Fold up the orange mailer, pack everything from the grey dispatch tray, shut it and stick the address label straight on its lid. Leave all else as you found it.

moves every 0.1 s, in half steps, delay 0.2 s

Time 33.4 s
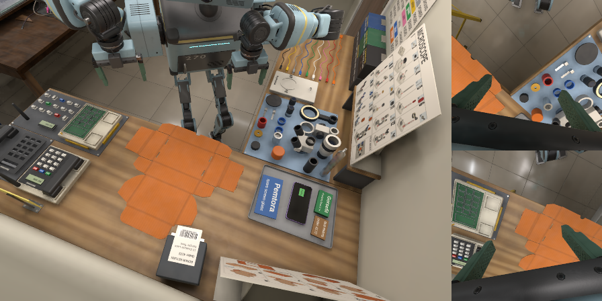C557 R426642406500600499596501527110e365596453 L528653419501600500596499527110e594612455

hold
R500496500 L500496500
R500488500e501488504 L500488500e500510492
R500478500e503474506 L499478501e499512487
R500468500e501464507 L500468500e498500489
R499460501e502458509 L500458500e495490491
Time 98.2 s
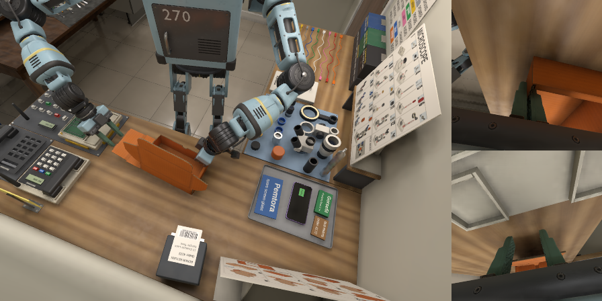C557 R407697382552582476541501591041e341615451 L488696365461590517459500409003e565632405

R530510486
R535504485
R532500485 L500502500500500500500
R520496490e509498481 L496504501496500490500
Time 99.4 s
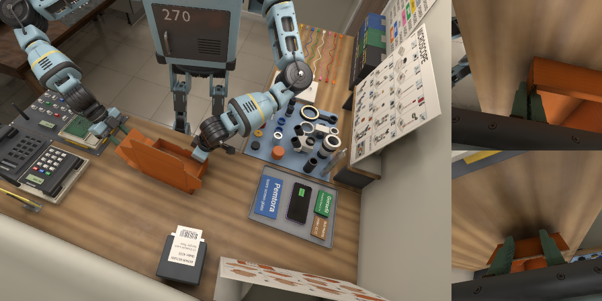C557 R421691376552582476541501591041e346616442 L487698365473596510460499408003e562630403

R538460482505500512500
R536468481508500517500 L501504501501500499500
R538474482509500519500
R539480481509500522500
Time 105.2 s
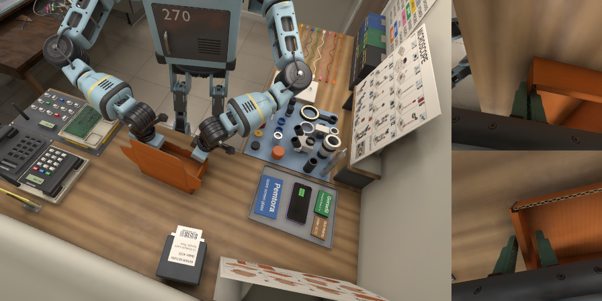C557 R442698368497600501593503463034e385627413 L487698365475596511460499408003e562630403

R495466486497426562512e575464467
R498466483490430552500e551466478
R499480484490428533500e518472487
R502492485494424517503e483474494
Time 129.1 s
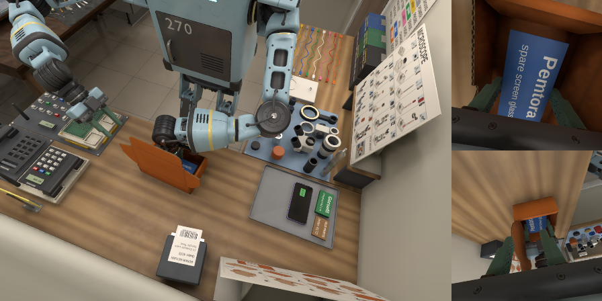C557 R418663370557578474542500591043e351605451 L466700357500600500457500410077e541631362

L500514500
hold
L501502499
hold
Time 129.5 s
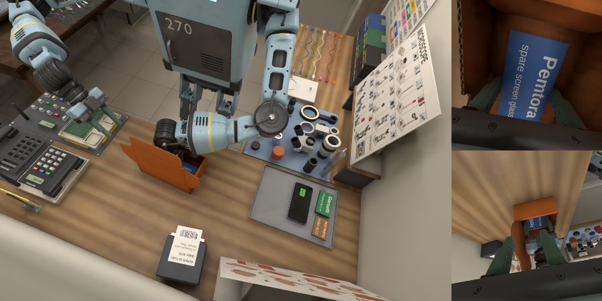C557 R418663370557578474542500591043e351605451 L465704357500600500457500410077e540634363

hold
L500500500500500500490
L500500500500500500510
hold
hold
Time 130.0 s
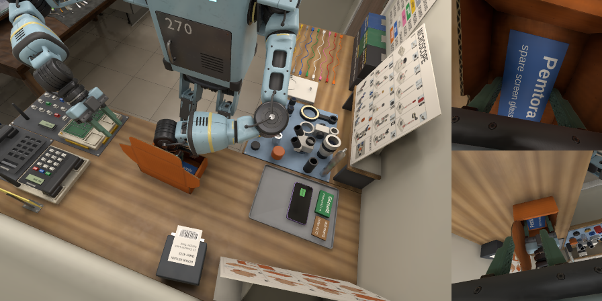C557 R418663370557578474542500591043e351605451 L466704357500600500457500410079e540634363

hold
L500492500
L501452499
L506410497e514456477
L525402491
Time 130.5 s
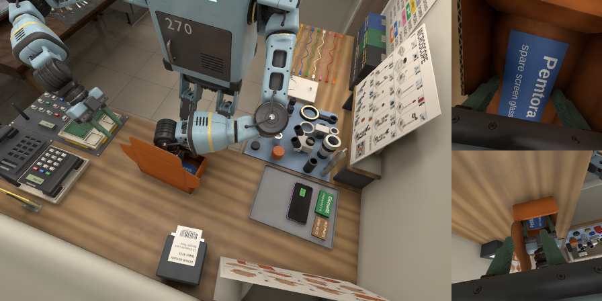C557 R418663370557578474542500591043e351605451 L466703357500600500457500410087e540633363

L550418484
L578450473
L595478462
L606496456
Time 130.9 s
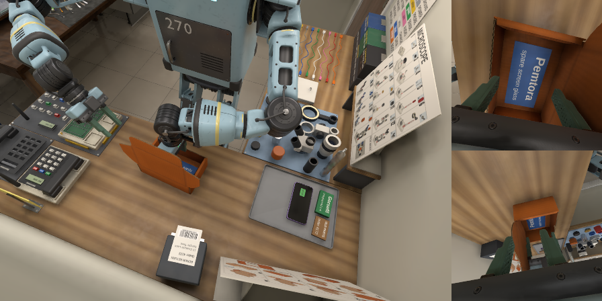C557 R418663370557578474542500591043e351605451 L471684355500600499457499410087e548624359

L607498454
L605500459500494500500
L607502463500482500500e587476524
L605502470501460499500
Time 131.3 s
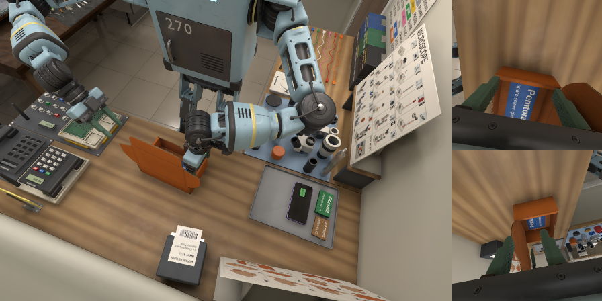C557 R418663370557578474542500591043e351605451 L493681346500600500457500410087e568620360

L603502477501442499500
L603504482500432500500
L604504484499428499497
L603502482500428500500
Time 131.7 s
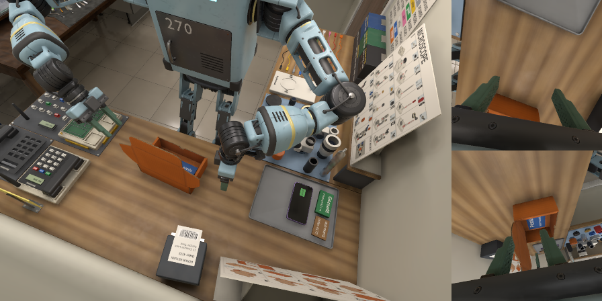C557 R418663370557578474542500591043e351605451 L516681340500600500484500401087e587616367

L603504482501428499500
L603504482501426499500
L600504482500428500500
L601504484500428500500
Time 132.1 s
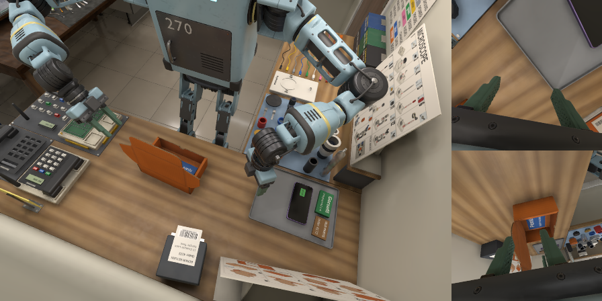C557 R418663370557578474542500591043e351605451 L539682336500600500538500408084e602612377

L603504482500430500500
L602510478500438500500
L596518475500450500500
L579526474500470500500
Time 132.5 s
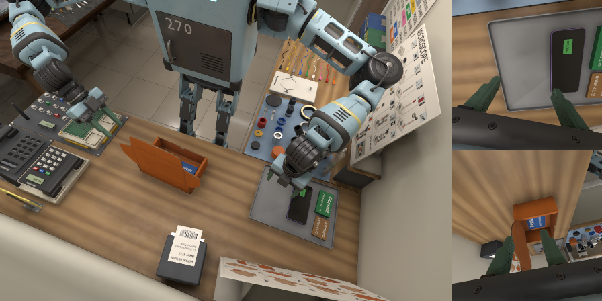C557 R418663370557578474542500591043e351605451 L562683332500600500581500441084e612606386

L559526476
L532518485499498499500
hold
L500500500
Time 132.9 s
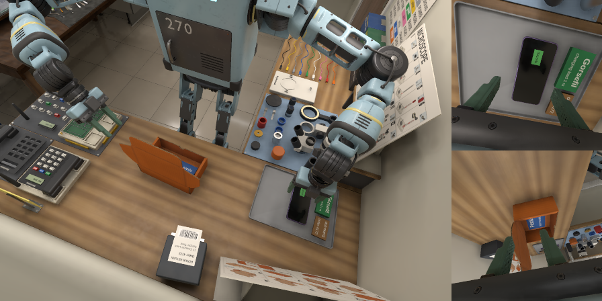C557 R418663370557578474542500591043e351605451 L579687327500600500593500463084e614605389

hold
L500504500
L499526501e493500490
L500546503e491512490
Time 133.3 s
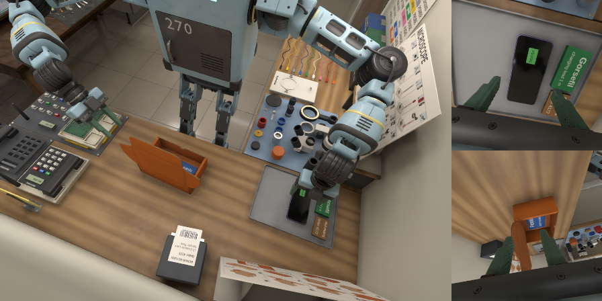C557 R418663370557578474542500591043e351605451 L581688327500600499593499464084e614605389

L499546501e490518492
L500540503
L499528501500500500500
L501522501
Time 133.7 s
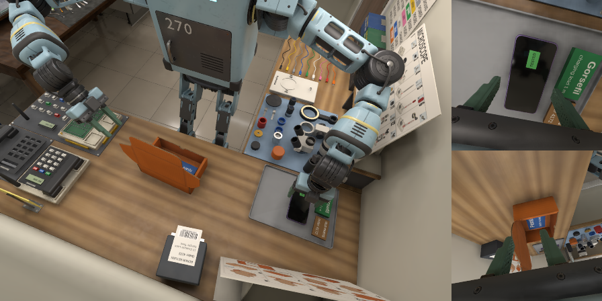C557 R418663370557578474542500591043e351605451 L580696327500600500593499464084e613607388

L500516500
L500516500
L500514500
L500510500
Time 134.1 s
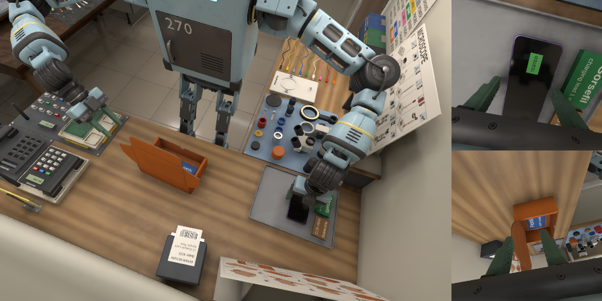C557 R418663370557578474542500591043e351605451 L580701327500600500593500463084e611609387

L500506500
hold
hold
L500504500501500501494
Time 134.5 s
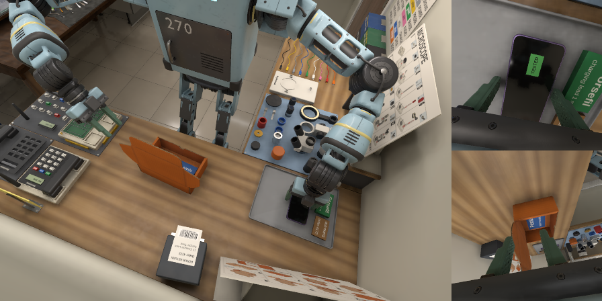C557 R418663370557578474542500591043e351605451 L581703327501600499593499464084e611610386

hold
L499504501500500500494
L499504501500500500494
hold
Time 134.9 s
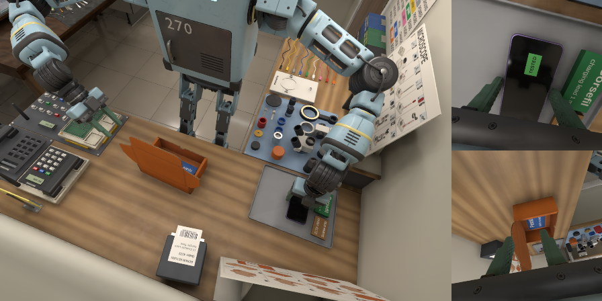C557 R418663370557578474542500591043e351605451 L581703327501600500593499464077e611610386

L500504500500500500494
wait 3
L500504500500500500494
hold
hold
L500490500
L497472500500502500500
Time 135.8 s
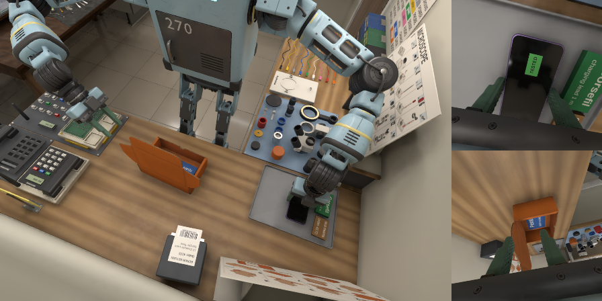C557 R418663370557578474542500591043e351605451 L581703327501600500593499464071e611610386

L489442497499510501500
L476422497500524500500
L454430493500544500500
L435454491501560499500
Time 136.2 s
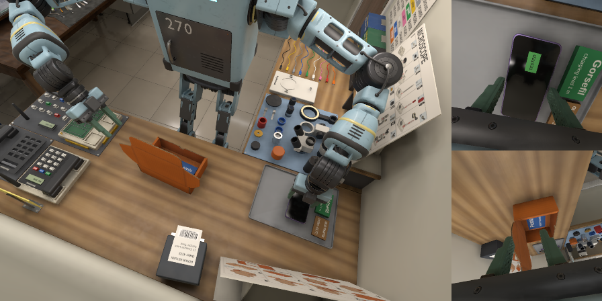C557 R418663370557578474542500591043e351605451 L579694327500600499591499458071e612608387

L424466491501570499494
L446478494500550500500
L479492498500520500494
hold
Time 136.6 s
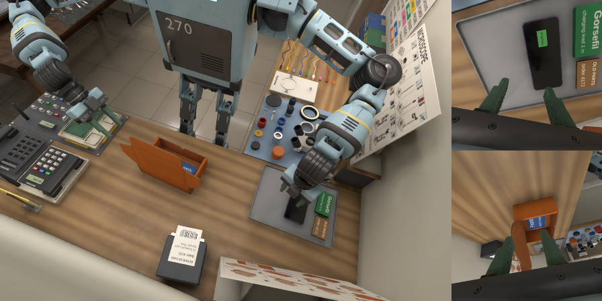C557 R418663370557578474542500591043e351605451 L565684325501600499564499423059e610607384

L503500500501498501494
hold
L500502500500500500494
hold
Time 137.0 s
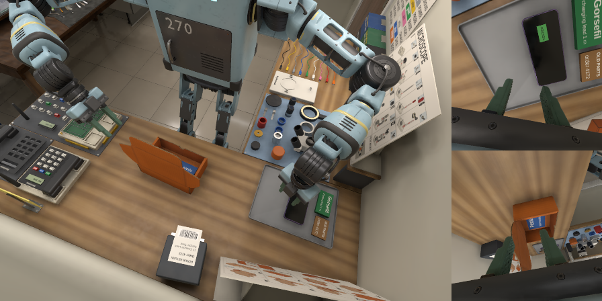C557 R418663370557578474542500591043e351605451 L564683325500600500561500421046e609607383

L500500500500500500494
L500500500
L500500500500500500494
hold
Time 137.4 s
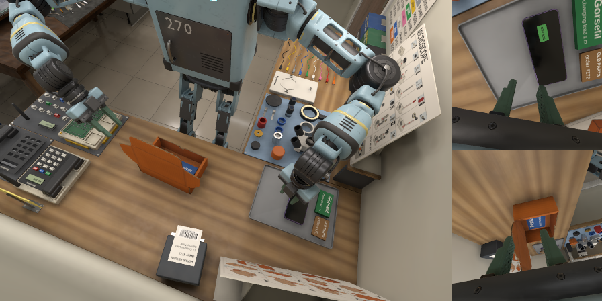C557 R418663370557578474542500591043e351605451 L564684325500600500561500421034e609608383

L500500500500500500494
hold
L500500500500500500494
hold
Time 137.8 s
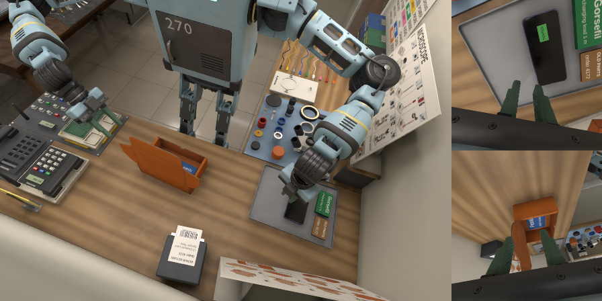C557 R418663370557578474542500591043e351605451 L564684325500600500561500421022e609608383

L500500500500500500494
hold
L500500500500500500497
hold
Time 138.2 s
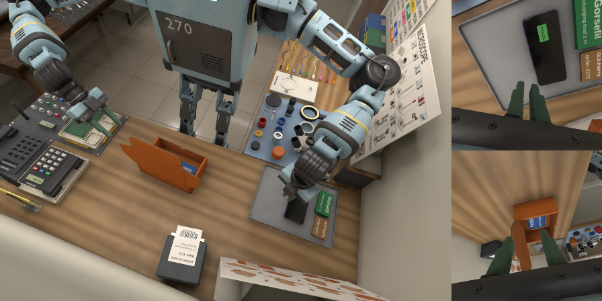C557 R418663370557578474542500591043e351605451 L564684325500600500561500421010e609608383

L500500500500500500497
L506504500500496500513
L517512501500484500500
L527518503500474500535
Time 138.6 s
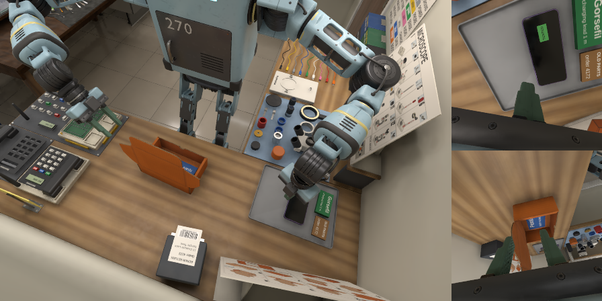C557 R418663370557578474542500591043e351605451 L564684325500600500561500421000e609608383

L529518506500472500500
L529520506500472500525
L530520503500472500500
L531520504500470500523
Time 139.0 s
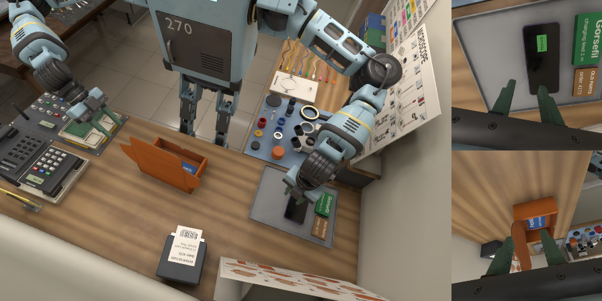C557 R418663370557578474542500591043e351605451 L570687326500600500575500434044e611607385

L531518504500470500500
L528518504500474500515
L521516502500478500500
L515510502500484500500
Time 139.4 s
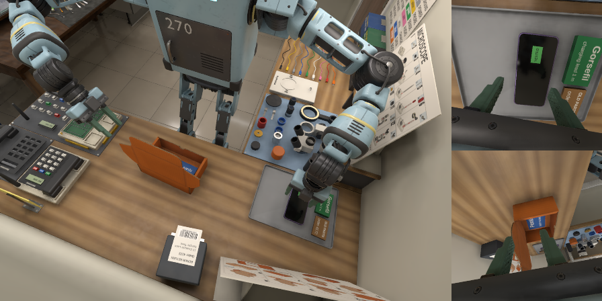C557 R418663370557578474542500591043e351605451 L576692326500600500588500452081e612607387

L508504500
hold
hold
L500520500
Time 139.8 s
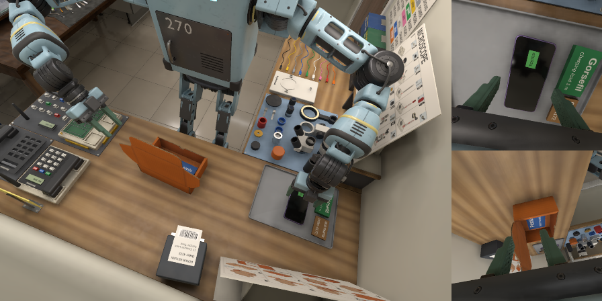C557 R418663370557578474542500591043e351605451 L579693327500600500592500460085e613607388

L500538500
L499536501
L500524500
L500518500
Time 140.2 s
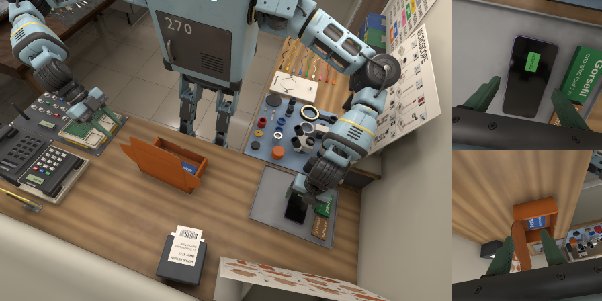C557 R418663370557578474542500591043e351605451 L579699327500600500592500460085e612609387

L500516500
L500514500
L500510500
L499506501
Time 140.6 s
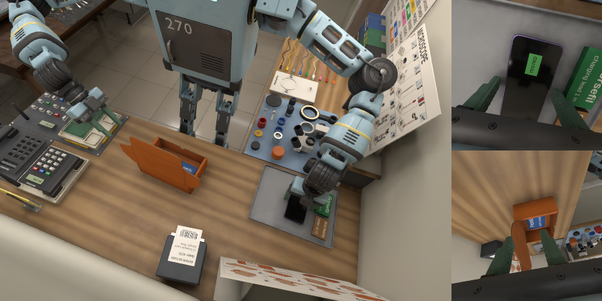C557 R418663370557578474542500591043e351605451 L579702327500600500592500460085e611611386

hold
hold
L499506501501500501494
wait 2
L499506501501502501494
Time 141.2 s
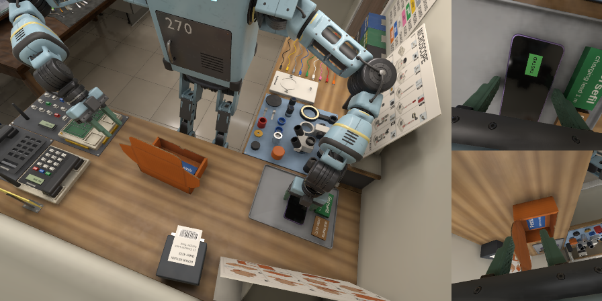C557 R418663370557578474542500591043e351605451 L579703327501600500592499460085e611612386

hold
L500506500501500501494
hold
L500506500501500501494
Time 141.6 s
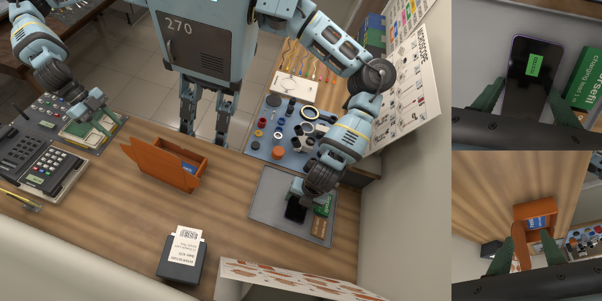C557 R418663370557578474542500591043e351605451 L579703327501600500592499460073e610612386

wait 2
L500492500501500501490
L497474500501502501500
L489440497499512501500
L472416496499526501500
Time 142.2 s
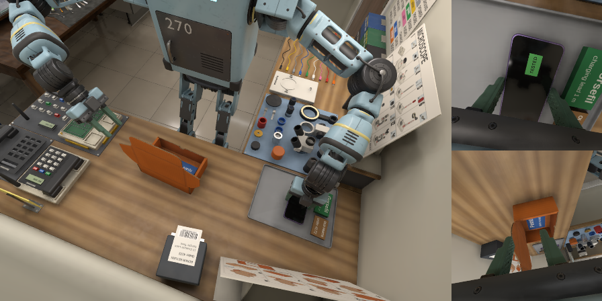C557 R418663370557578474542500591043e351605451 L579702327500600501592500460070e611612386

L449426495500548500500
L428450492500568500500
L416464490500576500500e472506466
L412470496500578500500
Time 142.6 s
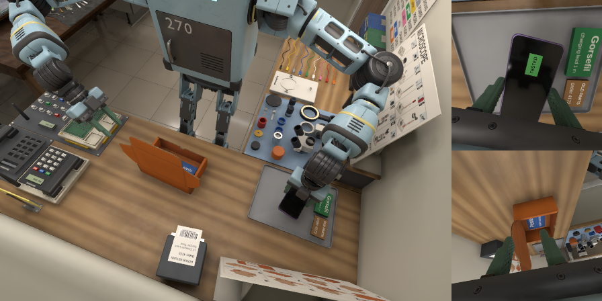C557 R418663370557578474542500591043e351605451 L571687326500600500577500436070e612607387

L403480506500578500500
L396490516500578500500
L391496520500578500500
L391496523500576500500
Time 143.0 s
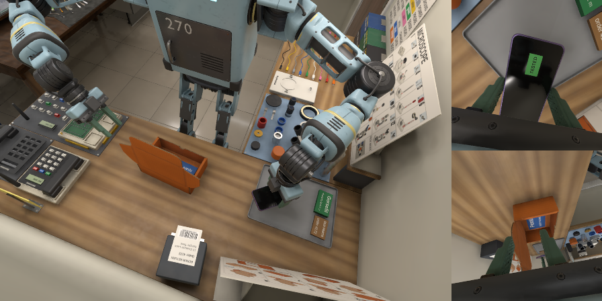C557 R418663370557578474542500591043e351605451 L550682326500600500528500404070e605610379

L391496523499572501500e443516460
L390496527499566501500e437514460
L389498536500544500500e431520463
L390500545500520500500e428524468
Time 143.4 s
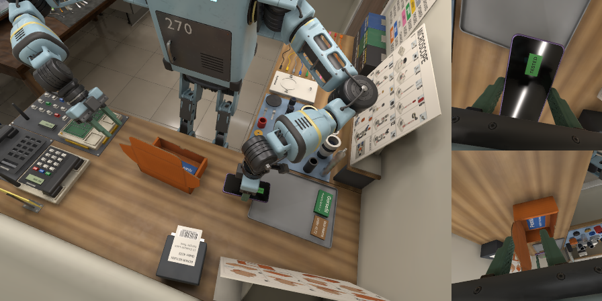C557 R418663370557578474542500591043e351605451 L526681331500600500471500404070e593614370

L387498551e422524471
L387498554e415522475
L387500554501500501500e408524478
L388498552e403520482
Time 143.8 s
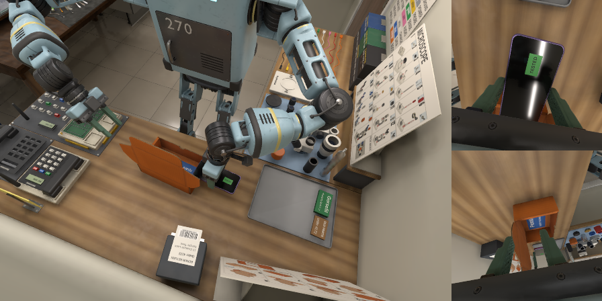C557 R418663370557578474542500591043e351605451 L502681341500600500457500410070e577619363

L390502554
L394508550
L413538538
L441568527
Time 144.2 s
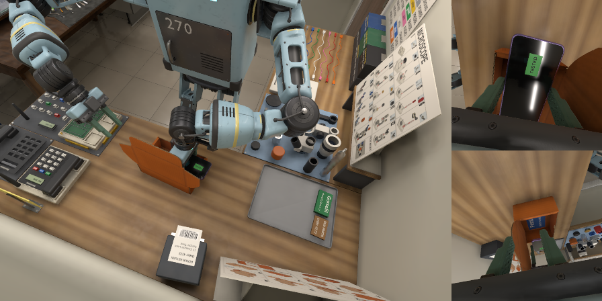C557 R418663370557578474542500591043e351605451 L477681352500600500457500410070e556624359

L468578515
L488570505
L500550500
L503528500
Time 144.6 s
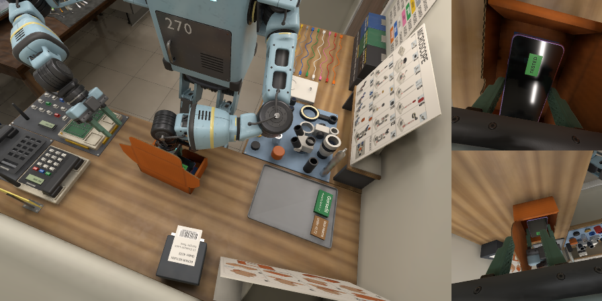C557 R418663370557578474542500591043e351605451 L466695357500600500457500410070e542631362

L501516499
L500512500
L500506500
hold
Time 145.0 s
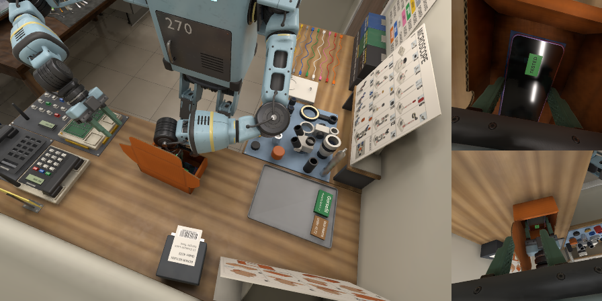C557 R418663370557578474542500591043e351605451 L466702357500600500457500410070e541634364

hold
hold
hold
hold
L501500499
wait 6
L500490500
L503448500
L510404496
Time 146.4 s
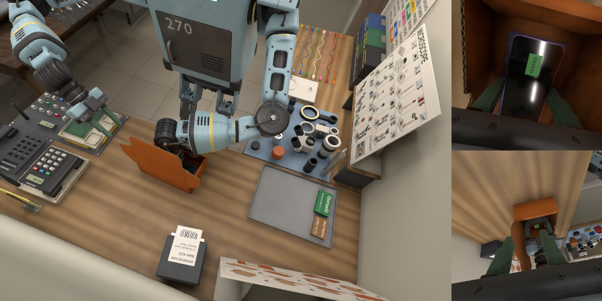C557 R418663370557578474542500591043e351605451 L466702357500600500457500410070e541635364

L536402486e538450474
L568426476
L594458464
L610484455
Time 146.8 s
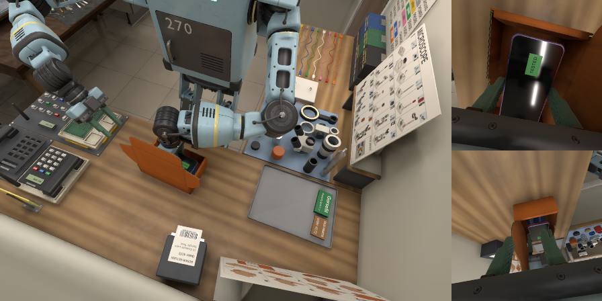C557 R418663370557578474542500591043e351605451 L469687355499600499457499410070e546628360

L616496452
L616500455500498497500
L618500461500484497500
L619500468500466500500
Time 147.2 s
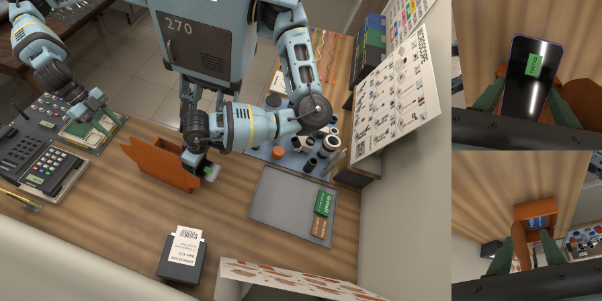C557 R418663370557578474542500591043e351605451 L492681347499600500457500410070e567622361

L623502475500450500500e597472542
L624502482500440500500e591468547
L624502485501436499500e585468552
L624502485501436499500e577466555
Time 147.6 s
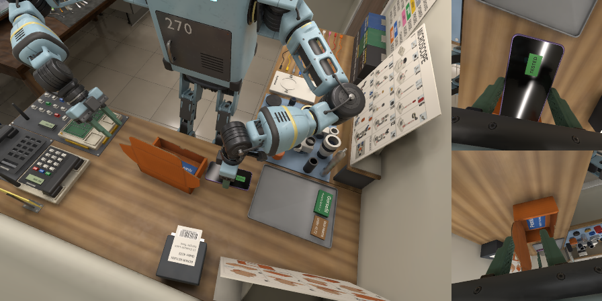C557 R418663370557578474542500591043e351605451 L518681339500600500479500402070e589617368

L624504485501436499500e568464554
L625504484499436499500
L623502483499436499500
L623500483500436500500
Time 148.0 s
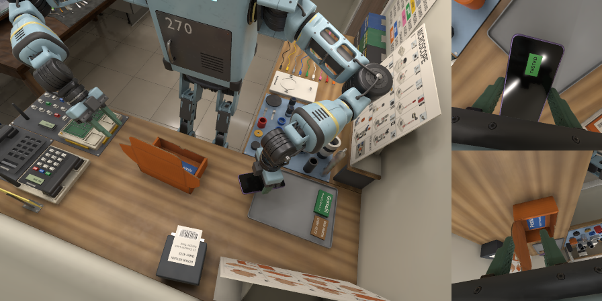C557 R418663370557578474542500591043e351605451 L546682336500600501528501404070e606610380

L624502485500436500500
L623504483500438500500
L620510481500444500500
L614516477501454499500
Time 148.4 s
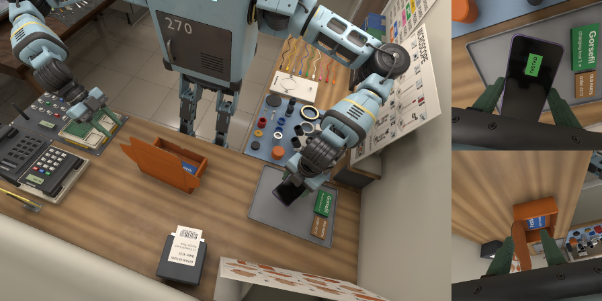C557 R418663370557578474542500591043e351605451 L573683333500600500570500429070e616602391

L593524475501472499500
L566528475499488499500
L535518485
hold
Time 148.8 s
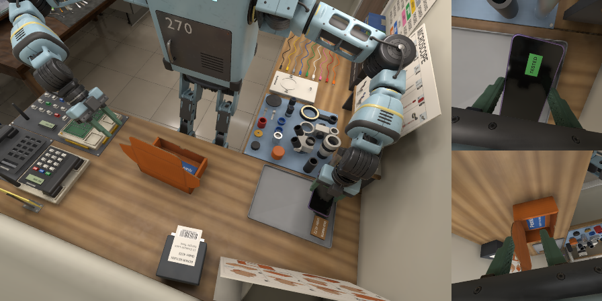C557 R418663370557578474542500591043e351605451 L597686328500600501590501457070e618600395

hold
hold
L500500500
hold
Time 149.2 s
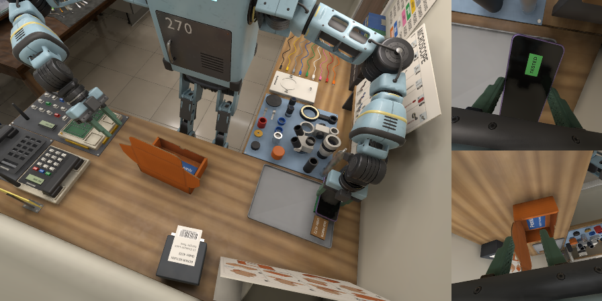C557 R418663370557578474542500591043e351605451 L602688326500600500591500458070e618601394

L496498498
L489494497
L486490494
L486490494
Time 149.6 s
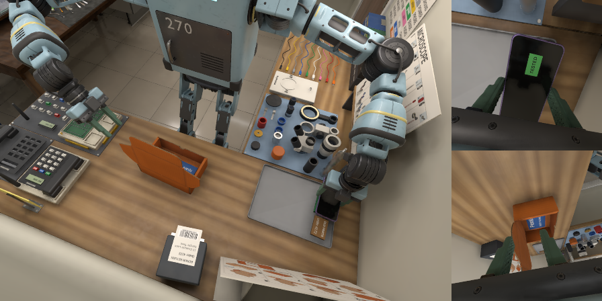C557 R418663370557578474542500591043e351605451 L602688326500600500591500458070e618601394

L481490493500504500500
L469490493500512500500
L448486493500530500500
L420482492500552500500
